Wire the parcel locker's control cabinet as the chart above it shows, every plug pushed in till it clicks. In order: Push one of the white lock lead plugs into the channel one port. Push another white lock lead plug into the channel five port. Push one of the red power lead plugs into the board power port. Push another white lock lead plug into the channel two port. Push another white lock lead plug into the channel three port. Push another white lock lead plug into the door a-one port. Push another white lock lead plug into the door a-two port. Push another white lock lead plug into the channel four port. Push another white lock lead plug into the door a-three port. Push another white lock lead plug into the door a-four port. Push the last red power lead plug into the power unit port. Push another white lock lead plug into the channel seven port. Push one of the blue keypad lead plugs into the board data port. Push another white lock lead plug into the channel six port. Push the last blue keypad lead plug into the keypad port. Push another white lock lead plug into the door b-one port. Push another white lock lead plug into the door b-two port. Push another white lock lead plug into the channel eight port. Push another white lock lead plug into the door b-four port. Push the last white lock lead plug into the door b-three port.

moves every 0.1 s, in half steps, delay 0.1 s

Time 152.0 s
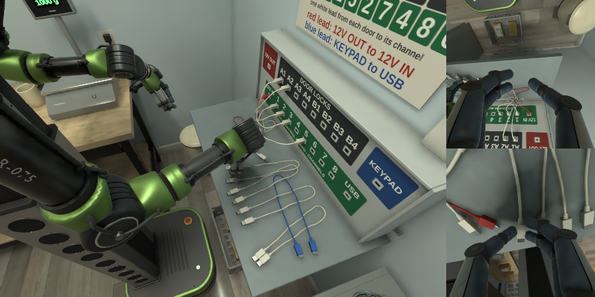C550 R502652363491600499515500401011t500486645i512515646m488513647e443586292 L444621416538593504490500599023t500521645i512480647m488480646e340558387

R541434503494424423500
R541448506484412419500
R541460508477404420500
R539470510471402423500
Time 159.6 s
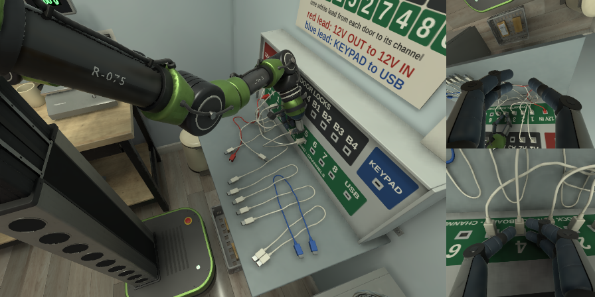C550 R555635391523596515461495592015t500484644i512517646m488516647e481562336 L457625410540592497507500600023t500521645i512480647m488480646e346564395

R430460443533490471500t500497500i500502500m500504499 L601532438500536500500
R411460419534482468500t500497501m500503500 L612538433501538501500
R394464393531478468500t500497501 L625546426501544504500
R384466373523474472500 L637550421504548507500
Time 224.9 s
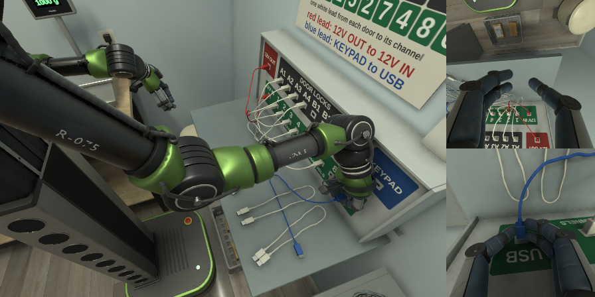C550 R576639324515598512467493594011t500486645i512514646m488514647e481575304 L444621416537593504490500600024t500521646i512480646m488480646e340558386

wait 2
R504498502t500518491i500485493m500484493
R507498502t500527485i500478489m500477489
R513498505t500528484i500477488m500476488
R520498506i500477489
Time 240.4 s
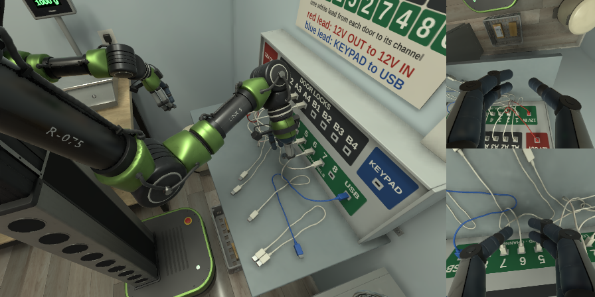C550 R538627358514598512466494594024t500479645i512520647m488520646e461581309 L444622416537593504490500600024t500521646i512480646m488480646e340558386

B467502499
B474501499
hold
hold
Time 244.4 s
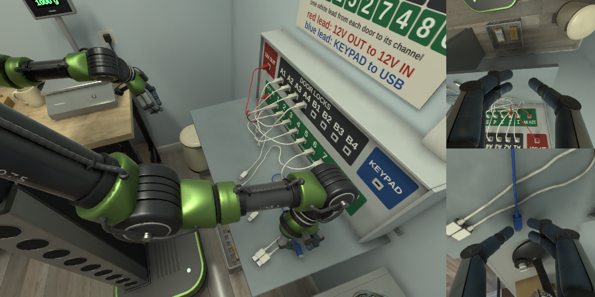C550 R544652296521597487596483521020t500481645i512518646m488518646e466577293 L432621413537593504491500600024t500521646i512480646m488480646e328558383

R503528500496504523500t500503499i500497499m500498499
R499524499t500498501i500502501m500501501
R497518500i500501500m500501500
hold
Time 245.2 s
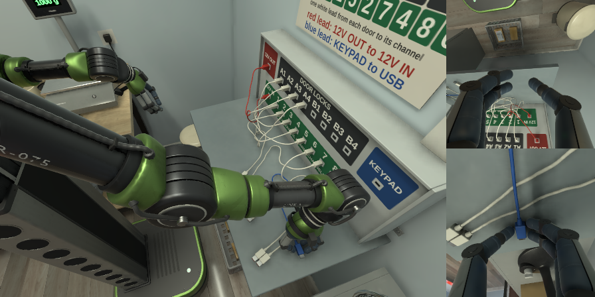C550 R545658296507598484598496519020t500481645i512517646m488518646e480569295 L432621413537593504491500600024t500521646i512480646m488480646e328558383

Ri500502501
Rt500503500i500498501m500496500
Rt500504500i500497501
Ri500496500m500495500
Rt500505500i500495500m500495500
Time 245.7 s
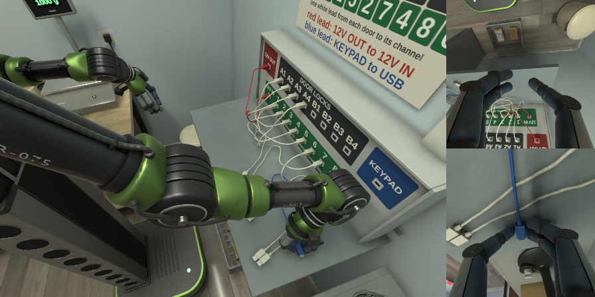C550 R545658296507598484598496519016t500483645i512516646m488516646e480569295 L432621413537593504491500600024t500521646i512480646m488480646e328558383

R494504500499500501500t500499500i500495500m500501500
Rt500501500i500499500m500499500
Rt500507497i500495498m500494498
Rt500514494i500491496m500489496
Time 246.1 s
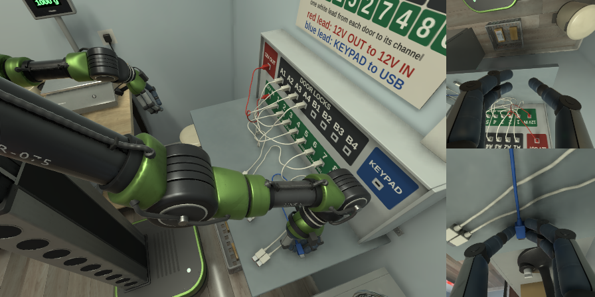C550 R545658296507598484598496518015t500484646i512515647m488515647e480569295 L432621413537593504491500600024t500521646i512480646m488480646e328558383

Rt500518492i500487495m500486494
Rt500516493
hold
hold
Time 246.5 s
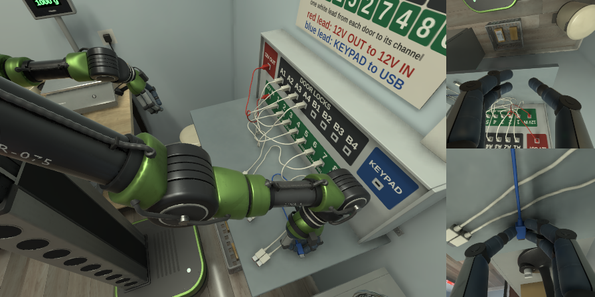C550 R545658296507598483598496518011t500486645i512514646m488514646e480569295 L432621413537593504491500600024t500521646i512480646m488480646e328558383

R496500498500500500500m500487495
R496490498499500493500
R499476499499498484500
R497454500502496468500t500513495i500490497m500489496
R496434501506494453500t500510496i500492497m500491497
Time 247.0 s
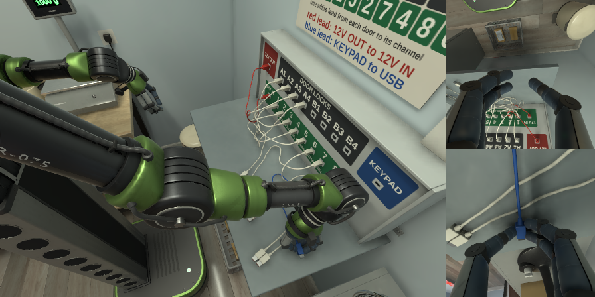C550 R545657296510598483598494519011t500486645i512514646m488514646e477571294 L432621413537593504491500600024t500521646i512480646m488480646e328558383

R496408504510480441500t500511496i500491497
R500380508515460431500t500513495i500489496m500489496
R511362514512434434500t500515493i500487495m500487494
R522360520504410446500
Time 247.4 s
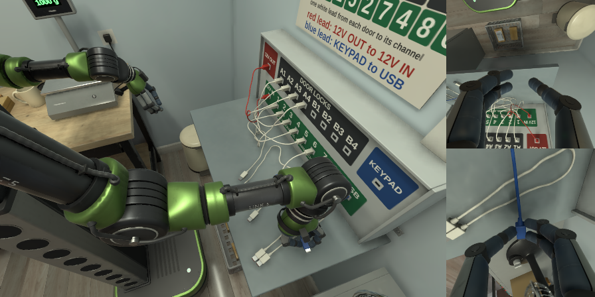C550 R546645297537592490590466526011t500486645i512514646m488514647e456581291 L432621413537593504491500600024t500521646i512480646m488480646e328558383

R535372525490392463500
R543392528474382478500m500487495
R550410530464380490500t500512495i500489496m500489496
R553424533453382500500t500510496i500491497m500490497
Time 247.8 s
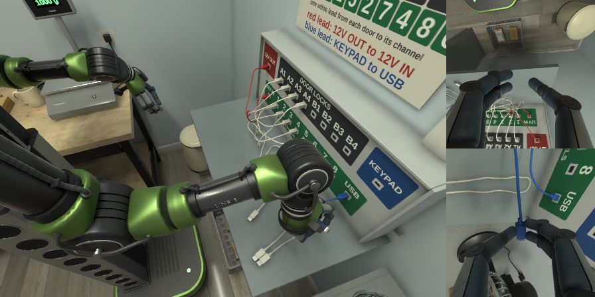C550 R552623302556581518549450571011t500487644i512514646m488514646e446584289 L432621413537593504491500600024t500521646i512480646m488480646e328558383

R560434534447386508500t500512495i500489496m500489496
R567442539442388514500t500514494i500488495m500487495
R578452542444400520500t500515494i500487495
R589462542448414524500
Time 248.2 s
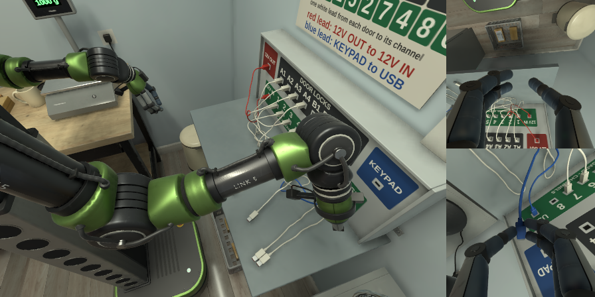C550 R560614307541588526503471596011t500486644i512514646m488514646e456581292 L432621413537593504491500600024t500521646i512480646m488480646e328558383

R585472538460438524500
R570482530472460520500
R545490518485480514500
R522494509493490507500
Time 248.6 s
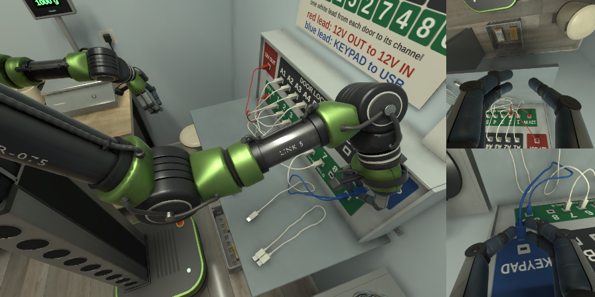C550 R573609313520597516467492594011t500487645i512514646m488514646e474572299 L432621413537593504491500600024t500521646i512480646m488480646e328558383

Rt500509497i500491497m500491497
hold
hold
Rt500510496
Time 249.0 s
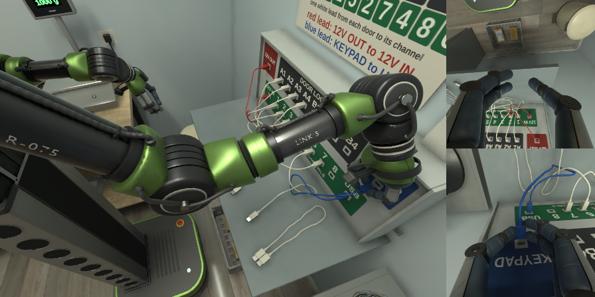C550 R576609314517598513463494593011t500486645i512514646m488514646e478569300 L432621413537593504491500600024t500521646i512480646m488480646e328558383

hold
hold
hold
hold
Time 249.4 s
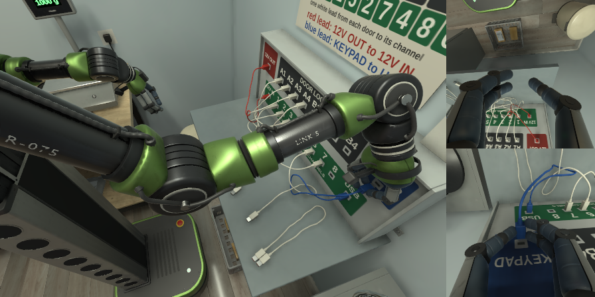C550 R576609314517598513463494593011t500486645i512514646m488514646e478569300 L432621413537593504491500600024t500521646i512480646m488480646e328558383

hold
R501498501501504499500
R507498502500506497500
R511498503500506497500
R511498503
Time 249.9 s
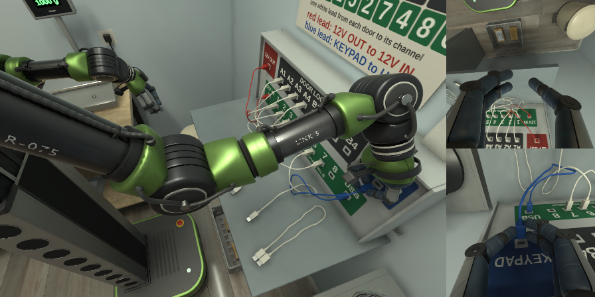C550 R576609315517598513464494593011t500486645i512514646m488514646e479569300 L432621413537593504491500600024t500521646i512480646m488480646e328558383

R508498503
R507498502
R507498502
R507496502
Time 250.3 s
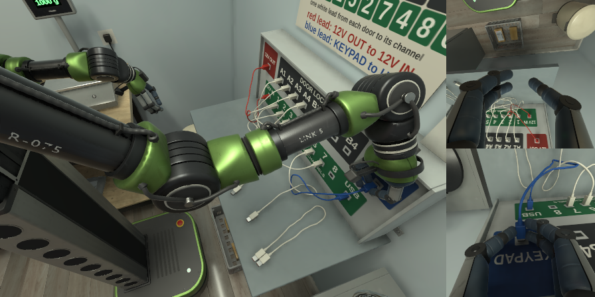C550 R578609315518597513466494594011t500486645i512514646m488514646e480568301 L432621413537593504491500600024t500521646i512480646m488480646e328558383

hold
Rt500512495i500489496m500489496
Rt500513494i500488495m500488495
Rt500515493i500487494m500487494
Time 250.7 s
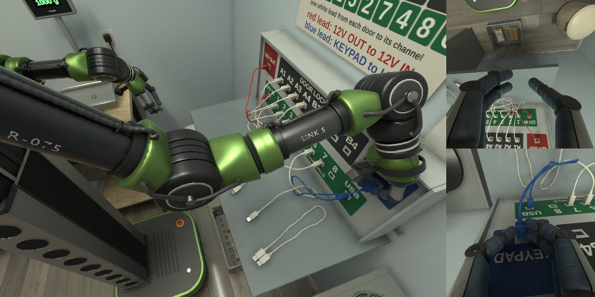C550 R579609315518598513466494594011t500486645i512514646m488514647e481567301 L432621413537593504491500600024t500521646i512480646m488480646e328558383

hold
Rt500514494m500487495
Rt500517492i500484494m500484494
R501498501t500526486i500478490m500478490
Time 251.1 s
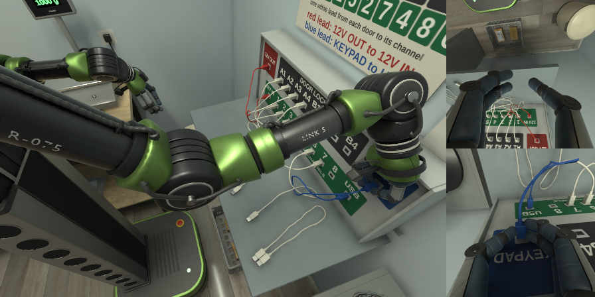C550 R579609315518598513466494594011t500486644i512514646m488514646e481567301 L432621413537593504491500600024t500521646i512480646m488480646e328558383

R504498502t500527485i500477489m500477489
R510498505
R517498506m500476488
R524498508
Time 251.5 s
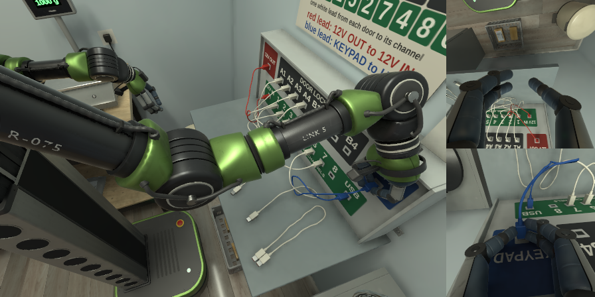C550 R579609315518598513466494594010t500487644i512514646m488514646e482567301 L432621413537593504491500600024t500521646i512480646m488480646e328558383

R528498509
hold
Rt500527485m500477489
R510498502
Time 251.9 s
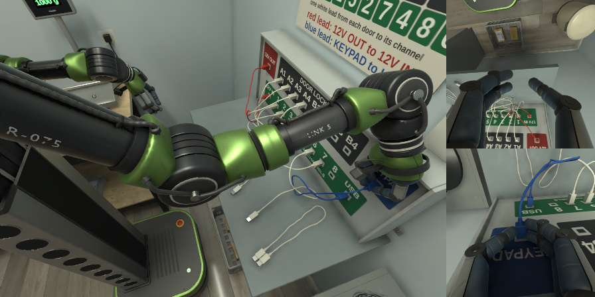C550 R580609316517598513466494594010t500487644i512514646m488513646e484565302 L431621413538593504491500600024t500521646i512480646m488480646e328558383

R500498500
R497498500
R497498500
hold
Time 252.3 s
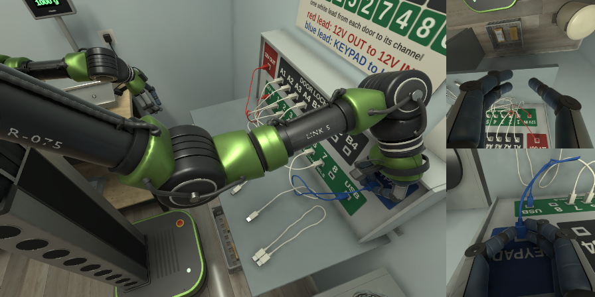C550 R580609316518598513466494594010t500487644i512514646m488513646e482566302 L432621413537593504491500600024t500521646i512480646m488480646e328558383

hold
hold
R497498500t500521489i500483493m500482492
R496496498t500507497i500494498m500494498
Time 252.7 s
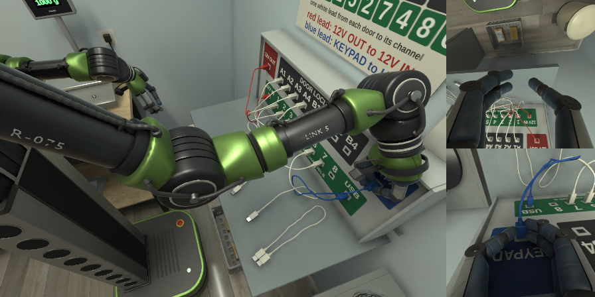C550 R580609316518597513466494594010t500487644i512514646m488513646e482566302 L432621413537593504491500600024t500521646i512480646m488480646e328558383

R490486498502500493500t500499500i500501500m500501500
R482474495506502486500t500498500i500502500m500502500
R458456493516510471500t500497500i500503500m500503500
R430446489532522459500i500503500m500503500
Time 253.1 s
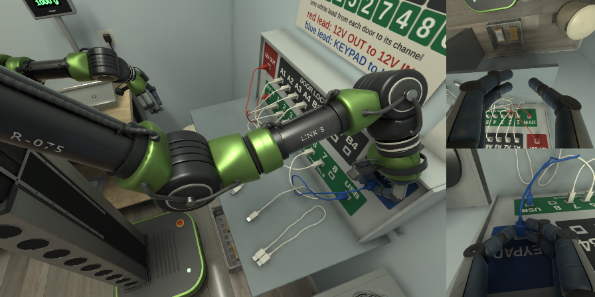C550 R579607316522596514466494594014t500485644i512516646m488515646e480568301 L433621413537593504491500600024t500521646i512480646m488480646e328558383

R408454493554544455500t500497500i500502500m500504500
R400466498575562457500t500497501i500502500
R401482505590578467500t500497501
R403492511598586476500
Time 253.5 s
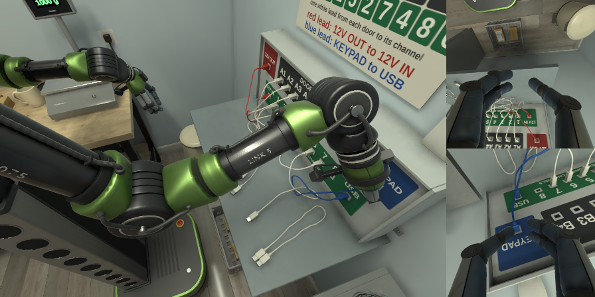C550 R565600316553578534490466594021t500481645i512519646m488519646e456581293 L432621413537593504491500600024t500521646i512480646m488480646e328558383

R405500518599592489500t500498500m500501500
R404508524599594500500t500499500i500501500
R404514530597594513500t500499500
R404518532596594523500
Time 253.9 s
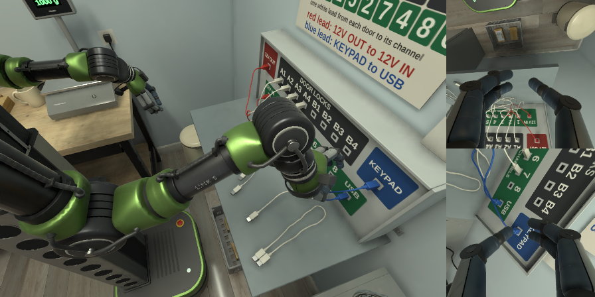C550 R553600319573557538523428565023t500480645i512519646m488520646e440585289 L432621413537593504491500600024t500521646i512480646m488480646e328559383

R404524538592596534500
R402530542586596545500
R401540549580596556500
R399548554572594567500
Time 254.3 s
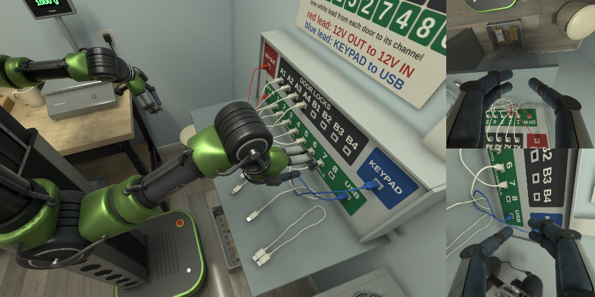C550 R536604326580556522559419495024t500479645i512520646m488520646e425586285 L432621413537593504491500600024t500521646i512480646m488480646e328558383

R398560558561592580500
R396574562550590591500
R402592565534582597500
R407610565518572601500
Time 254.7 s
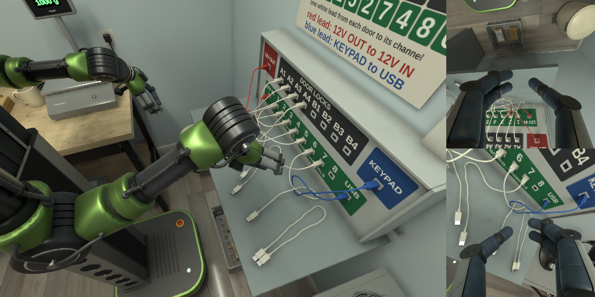C550 R522613333561579510570453447024t500479645i512520646m488520646e425586285 L432621413537593504491500600024t500521646i512480646m488480646e328558383

R420630561500554596500
R435642553485538589500
R455640540478520573500
R471626525477508560500
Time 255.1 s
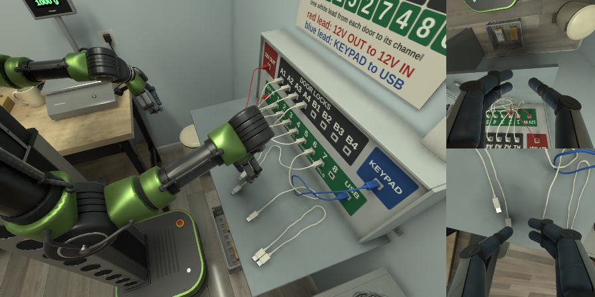C550 R509634343516599498566488426024t500479645i512520646m488520646e434585289 L432621413537593504491500600024t500521646i512480646m488480646e328558383

R484596515482502542500
R491566505486500529500
R496538501491498517500
hold
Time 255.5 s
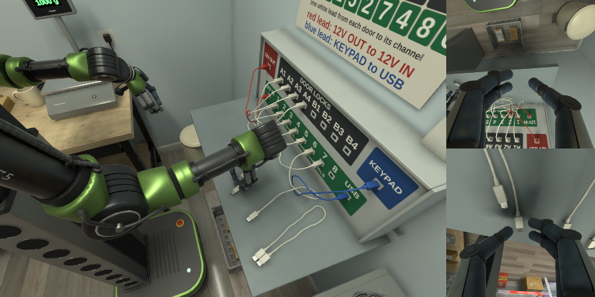C550 R505649345492599487566496425024t500479645i512520646m488520646e446583296 L432621413537593504491500600024t500521646i512480646m488480646e328558383

hold
hold
hold
hold
R496510498t500501500i500499500m500499500
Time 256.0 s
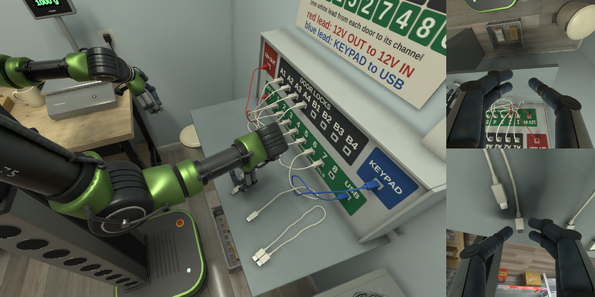C550 R505651345490598486567496426024t500479645i512520646m488520646e449582298 L432621413537593504491500600024t500521646i512480646m488480646e328558383

R493520496t500507498i500495499m500495499
R493534496t500502500i500498500m500498500
R494538497t500508497i500494498m500493498
R496534498t500497502i500501501m500501501
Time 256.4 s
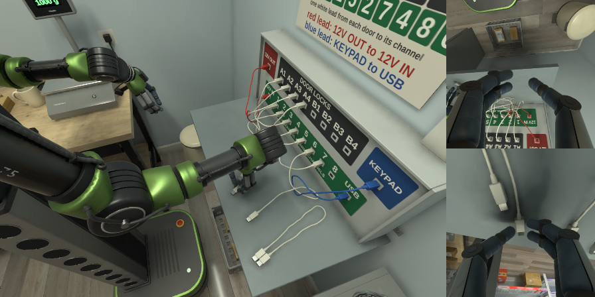C550 R504655345489598486567496426017t500483644i512517646m488517646e449582298 L432621413537593504491500600024t500521646i512480646m488480646e328558383

R499526499t500497501
Rm500503501
hold
hold
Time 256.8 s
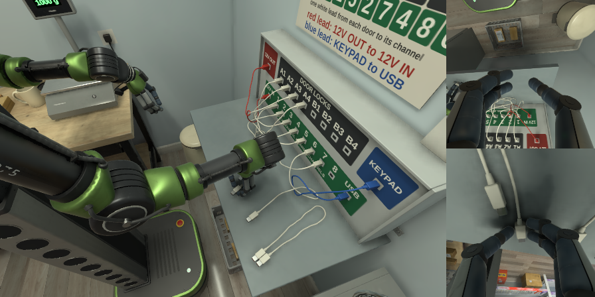C550 R504658345490598486567496426020t500481645i512517646m488518647e449582298 L432621413537593504491500600024t500521646i512480646m488480646e328558383

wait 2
Rt500504500i500496500m500495500
R499504499
Rt500504500m500495500
Rt500504500i500496500m500495500
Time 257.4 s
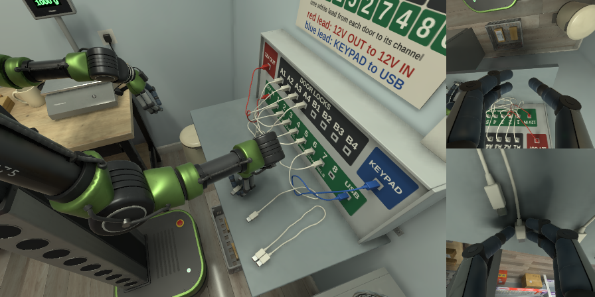C550 R505658344490598486567496426015t500484645i512515646m488515647e449582298 L432621413537593504491500600024t500521646i512480646m488480646e328558383

R499504499501500501500t500499500i500496500m500500499
Rt500501500i500500501m500498499
Rt500507497i500496498m500494497
Rt500514494i500492497m500489496
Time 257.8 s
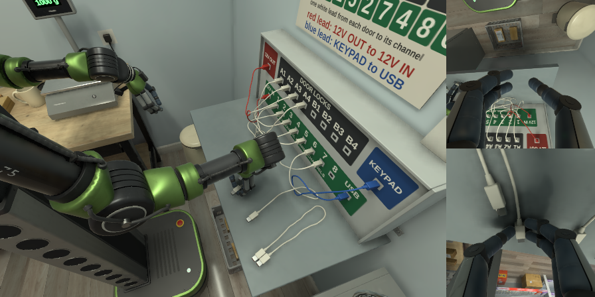C550 R505658344490599486567496426014t500483646i512514646m488514647e449582298 L432621413537593504491500600024t500521646i512480646m488480646e328558383

R497504500t500517492i500488495m500486495
hold
Rt500514494
hold
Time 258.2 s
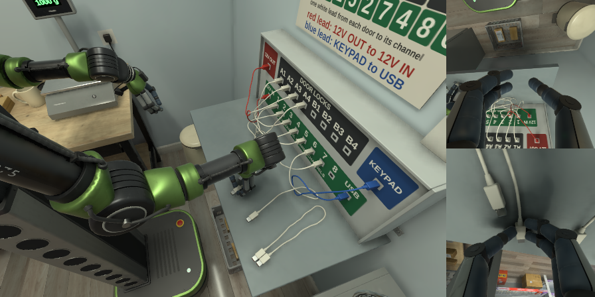C550 R505658344490599486567497426011t500486644i512514646m488513646e449582298 L432621413537593504491500600024t500521646i512480646m488480646e328558383

hold
hold
R499494499503500497500
R496480498504500493500
R499458499509500483500t500511496i500490497m500488496
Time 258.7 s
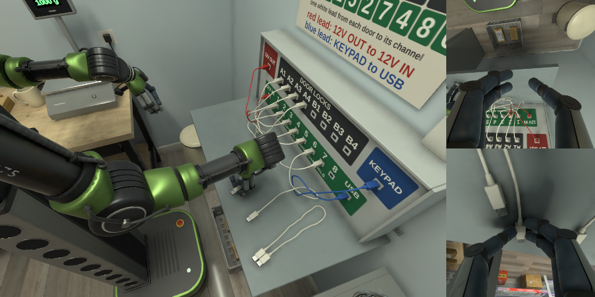C550 R505658345491599487567497426011t500486644i512514646m488513646e448583297 L432621413537593504491500600024t500521646i512480646m488480646e328559383

R500428500515500472500t500509497i500492497m500490496
R506396503520496460500
R514366509526484446500t500510496i500491497
R524354516523466431500t500512495i500490497m500489496
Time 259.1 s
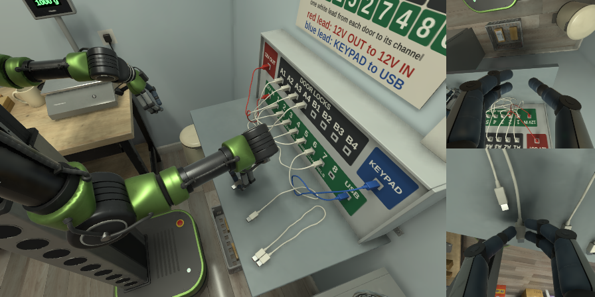C550 R506647345506600495567492426011t500485645i512514646m488513646e441584293 L432621413537593504491500600024t500521646i512480646m488480646e328558383

R535356525517444421500t500514494i500489496m500487495
R542370530505424415500t500515494i500488496
R547390533494412415500
R548410534483404417500
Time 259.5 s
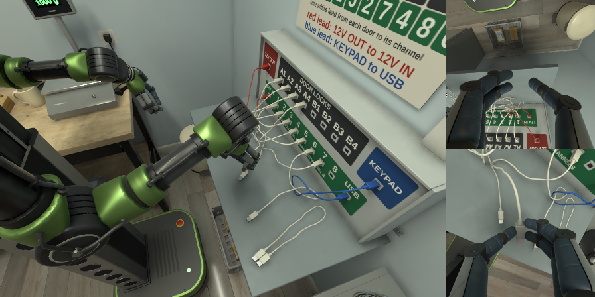C550 R513623350549586514579462452011t500486644i512514646m488513646e429586287 L432621413537593504491500600024t500521646i512480646m488480646e328558383

R548426534471402423500t500509497i500492497m500491497
R548438534463400428500
R550448535457398434500
R550456535449398440500t500510496
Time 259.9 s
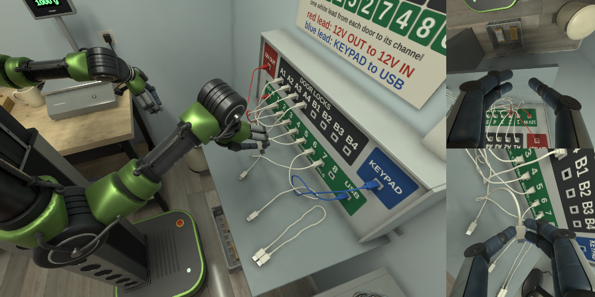C550 R521613355567568531572430496011t500485645i512514646m488513647e429586287 L432621413537593504491500600024t500521646i512480646m488480646e328558383

R550464535442398447500
R553470536435398454500t500512495i500491496m500489495
R554474537429400460500t500513494i500489495m500488495
R557478537423402468500t500515493i500488495m500487494
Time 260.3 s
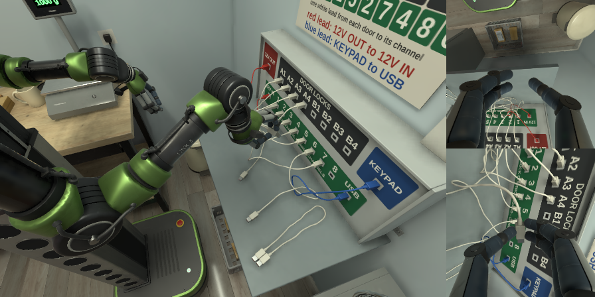C550 R529607361563561548536422551011t500485645i512514646m488513646e434585291 L432621413537593504491500600024t500521646i512480646m488480646e328558383

R560484540417404476500t500515494
R564490542413406486500
R571494546408412499500
R581502548412424511500
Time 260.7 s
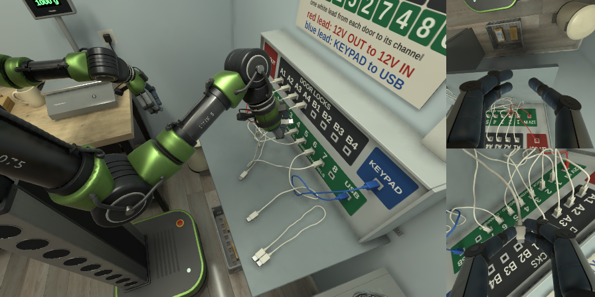C550 R540605369543578545484458589011t500486644i512514646m488513646e451580306 L432621413537593504491500600024t500521646i512480646m488480646e328558383

R589512548420442523500
R582516541437462529500
R568514529455482528500
R543508517472494520500
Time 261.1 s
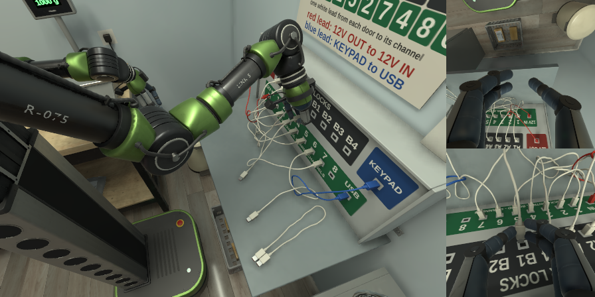C550 R552608375524594523464487592011t500486645i512514646m488513646e466570320 L432621413537593504491500600024t500521646i512480646m488480646e328558383

hold
hold
R499498496499500501500t500510497i500492497m500491497
hold
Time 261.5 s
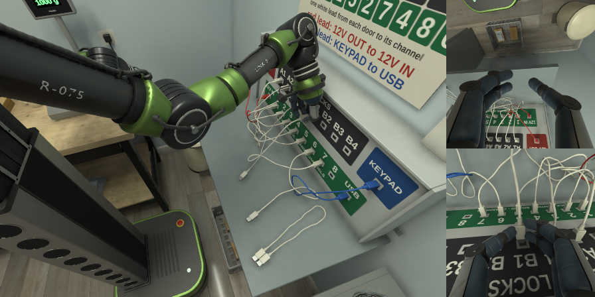C550 R555609376517597514464493593011t500486645i512514646m488513646e475561328 L432621413537593504491500600024t500521646i512480646m488480646e328558383

hold
R501500499t500510496
hold
hold
